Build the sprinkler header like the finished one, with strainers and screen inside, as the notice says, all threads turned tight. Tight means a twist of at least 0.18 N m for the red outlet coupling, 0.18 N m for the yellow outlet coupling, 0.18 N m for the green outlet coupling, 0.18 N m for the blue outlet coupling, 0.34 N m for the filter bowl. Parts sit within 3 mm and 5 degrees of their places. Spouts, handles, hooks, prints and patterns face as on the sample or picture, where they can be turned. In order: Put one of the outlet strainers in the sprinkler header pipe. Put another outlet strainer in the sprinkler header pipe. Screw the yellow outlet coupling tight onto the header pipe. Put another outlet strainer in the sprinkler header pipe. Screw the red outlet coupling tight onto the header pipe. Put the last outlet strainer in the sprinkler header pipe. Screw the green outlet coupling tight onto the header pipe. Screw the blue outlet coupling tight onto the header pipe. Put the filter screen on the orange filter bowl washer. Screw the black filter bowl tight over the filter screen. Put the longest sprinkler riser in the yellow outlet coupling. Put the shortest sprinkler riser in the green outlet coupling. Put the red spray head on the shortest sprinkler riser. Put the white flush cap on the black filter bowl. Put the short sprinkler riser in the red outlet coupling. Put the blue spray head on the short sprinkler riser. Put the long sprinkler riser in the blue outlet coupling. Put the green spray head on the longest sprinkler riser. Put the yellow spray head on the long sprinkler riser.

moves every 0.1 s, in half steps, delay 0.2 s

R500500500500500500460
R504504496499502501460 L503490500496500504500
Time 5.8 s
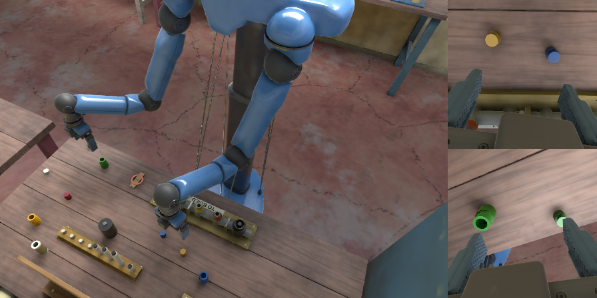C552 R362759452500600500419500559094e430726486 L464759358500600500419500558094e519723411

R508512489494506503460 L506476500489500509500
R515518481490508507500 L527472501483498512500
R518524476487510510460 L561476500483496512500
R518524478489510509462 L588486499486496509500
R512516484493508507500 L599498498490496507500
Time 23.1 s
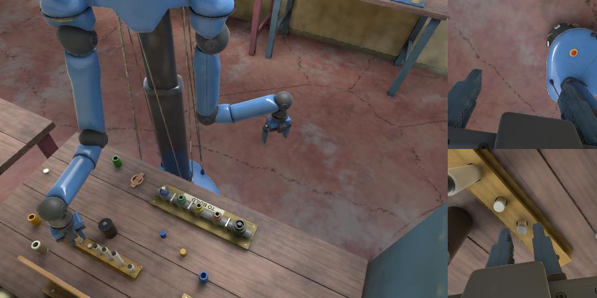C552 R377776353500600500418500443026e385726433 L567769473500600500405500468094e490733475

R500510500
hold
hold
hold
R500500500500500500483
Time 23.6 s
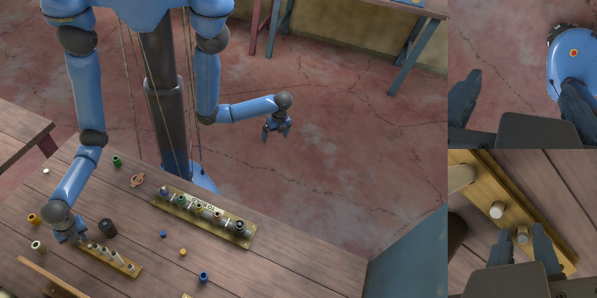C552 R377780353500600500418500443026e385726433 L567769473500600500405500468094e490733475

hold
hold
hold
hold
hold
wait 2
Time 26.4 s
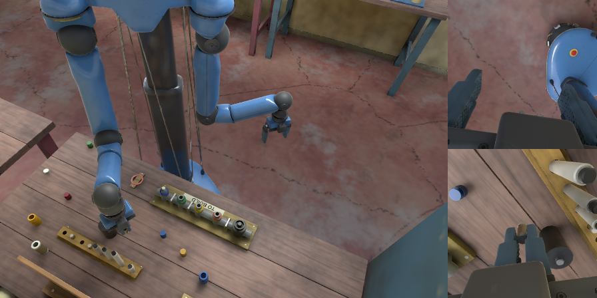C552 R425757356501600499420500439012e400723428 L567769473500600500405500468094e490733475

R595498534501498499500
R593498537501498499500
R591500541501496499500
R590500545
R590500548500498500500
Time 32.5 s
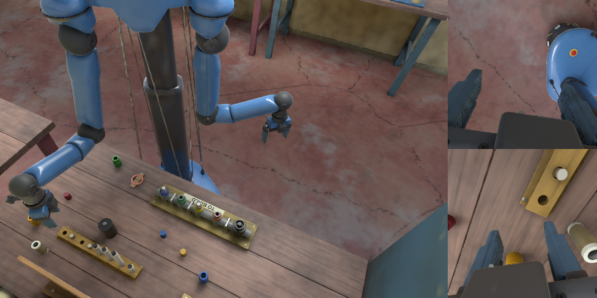C552 R349769371501600500519500402051e378729442 L567769473500600500405500468094e490733475

R428506511500484503500
R456502508500490500500
R483500503500496500500
hold
hold
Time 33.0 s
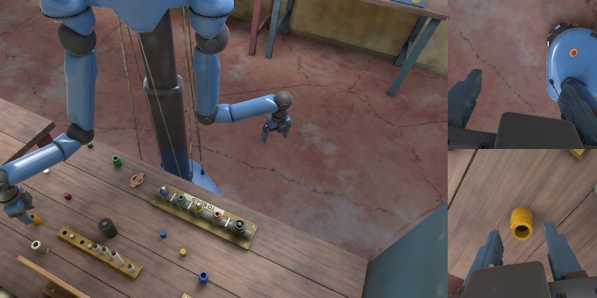C552 R327771374501600500535500406051e370727440 L567769473500600500405500468094e490733475

R501498499
hold
hold
hold
R501500499
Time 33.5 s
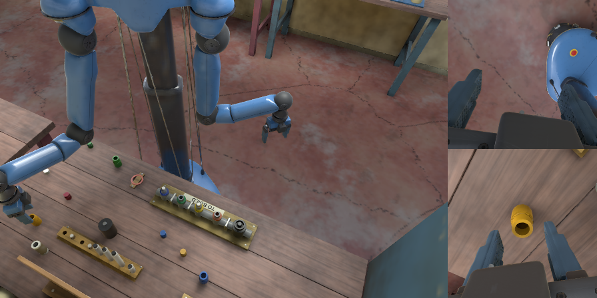C552 R327770374500600500535500406051e369727440 L567769473500600500405500468094e490733475

hold
hold
hold
R499518501
R499538501
R500546500
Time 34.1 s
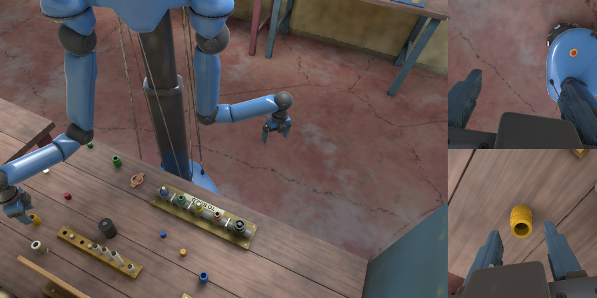C552 R327771374500600500535500406051e369727440 L567769473500600500405500468094e490733475

R500546500
R500538500
R500524500
R500512500
hold
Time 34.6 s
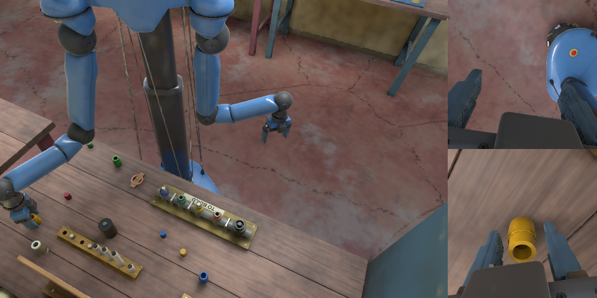C552 R327783374500600500535500406051e370727441 L567769473500600500405500468094e490733475

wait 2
R500498500500500500460
R500498500500500500460
R500498500500500500460
hold
R500500500
R500500500500500500460
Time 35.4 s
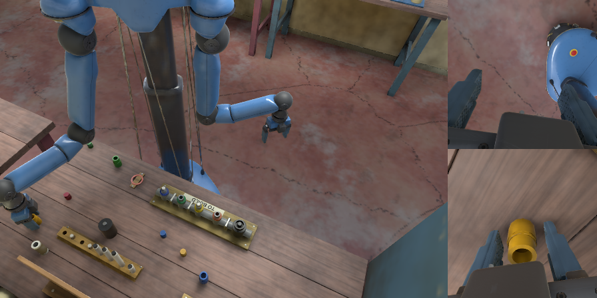C552 R327783374500600500535500406051e370727441 L567769473500600500405500468094e490733475

R500500500500500500490
R500500500500500500490
R500484500500500500490
R500458500499500501500
R500442500499500504500
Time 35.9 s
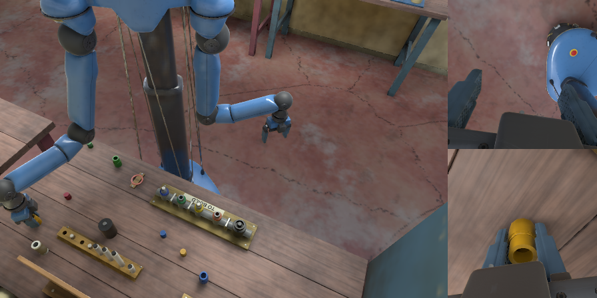C552 R327783374500600500535500406031e370727441 L567769473500600500405500468094e490733475

R501440501497500509500
R501456501496500510500
R500482500
hold
hold
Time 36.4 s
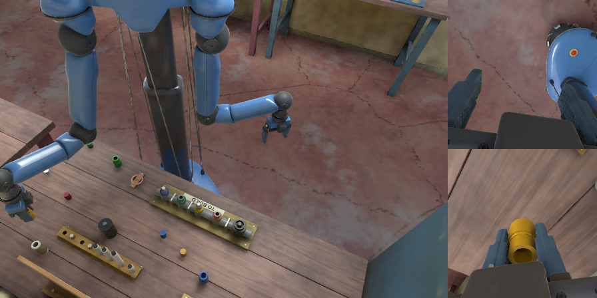C552 R327770374494600497535500406031e371728442 L567769473500600500405500468094e490733475

R499500501
R500484500500500503500
R501458499499498504500
R513440487499496507500
R532434470497490509500
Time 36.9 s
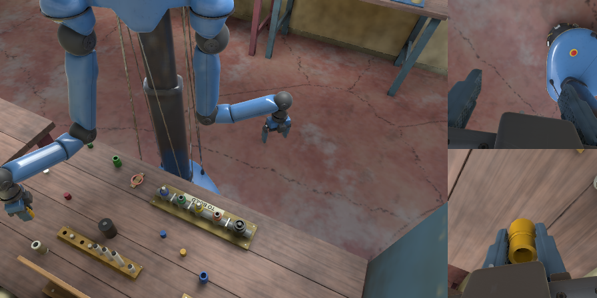C552 R327767374493600497536500407031e372728442 L567769473500600500405500468094e490733475

R552446450497484506500
R567474437499480501500
R578494434501476499500
R584500439501474499500
R590500450500472497500
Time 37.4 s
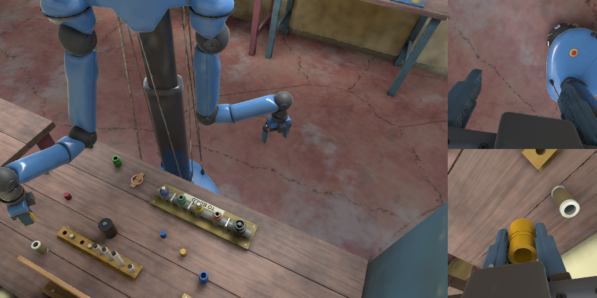C552 R340755362489599494548500412031e374726435 L567769473500600500405500468094e490733475

R597500460500468497500
R600498472500468497500
R602498481501468496500
R603500491503466497500
R605500498503466497500
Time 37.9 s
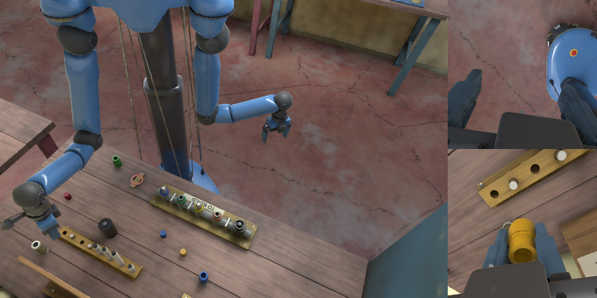C552 R369755350493599493574500432031e383724428 L567769473500600500405500468094e490733475

R605500504503464497500
R603500508501466499500
R603500508501466499500
R605498507503466497500
R605498507503466497500
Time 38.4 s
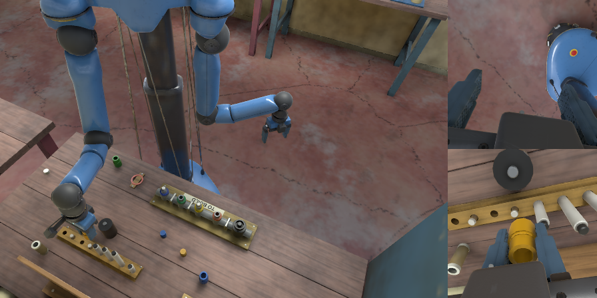C552 R395755351496600493590501457031e390725429 L567769473500600500405500468094e490733475

R603500505501466499500
R603500505501466499500
R605498507503466497500
R605500510504466499500
R603500511503466500500
